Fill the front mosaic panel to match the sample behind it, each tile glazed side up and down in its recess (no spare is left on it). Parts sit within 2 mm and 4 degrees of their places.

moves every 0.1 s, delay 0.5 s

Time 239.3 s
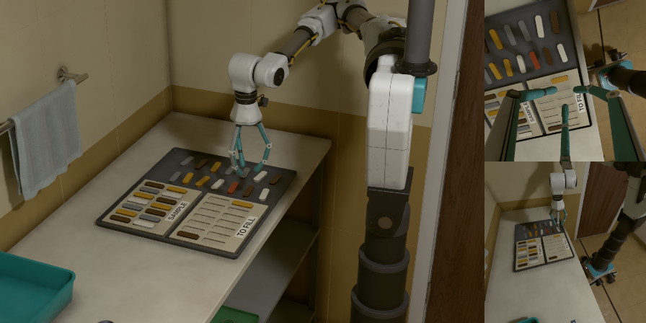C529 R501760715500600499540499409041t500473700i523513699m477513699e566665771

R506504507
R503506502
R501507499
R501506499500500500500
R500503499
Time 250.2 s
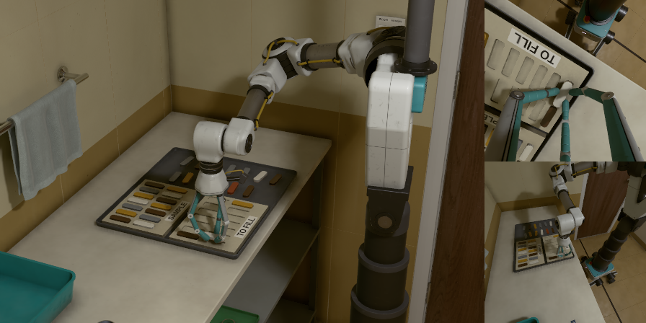C529 R478787669500600500463500407021t500480699i513507698m487508699e526692744

hold
R501501499t500506499i498496499m500496499
Rt500502500i499499500m500499500
Rt500499500i501500500m499500500
Ri502501500m499501500
Rt500498500m498501500
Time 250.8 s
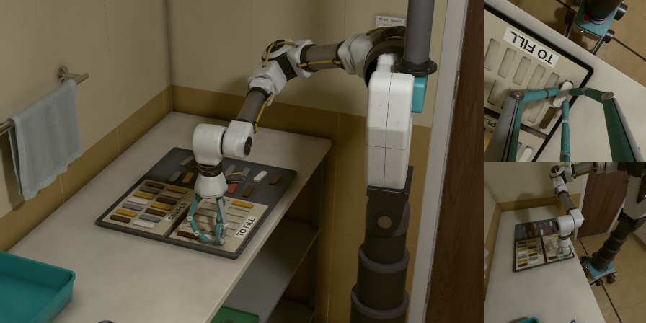C529 R477789669500600500461500408021t500480699i513507698m487508699e526693743

Rt500498500i503501500m497501500
Rt500498500
hold
Ri502501500m498502500
Rt500501500i503502501m497502501
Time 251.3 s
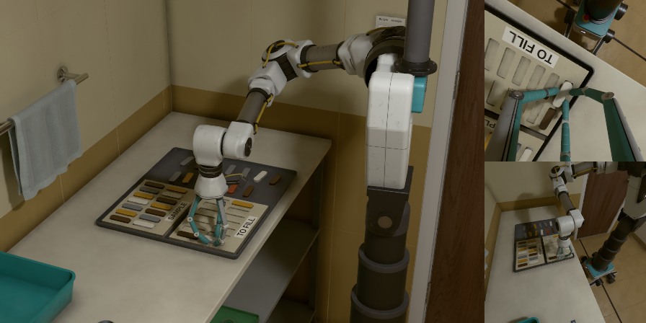C529 R477789669500600500461500408023t500478700i514508699m487508699e526694743

hold
Rm498501501
Ri501501500
Rm499500500
R500498499
R501494499m499500500e499494502
R501488500t500498500i502501500m497501500
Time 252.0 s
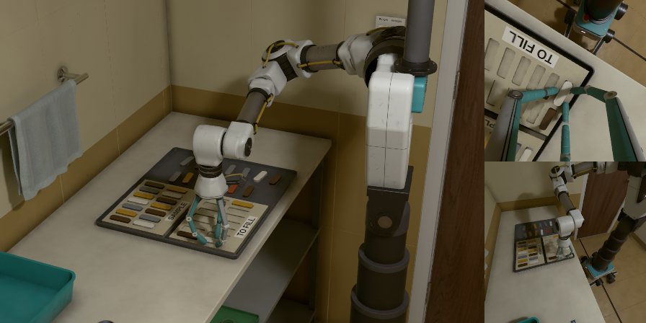C529 R477789669500600500461500408032t500477700i519511700m481511700e526694743

R501485505501497500500t500497500
R500486512501493500500i502501500m498501500
R498489524500487500500t500499500
R496491535500482500500
R495494548500476500500
R494496556500471500500
R493498564500468500500
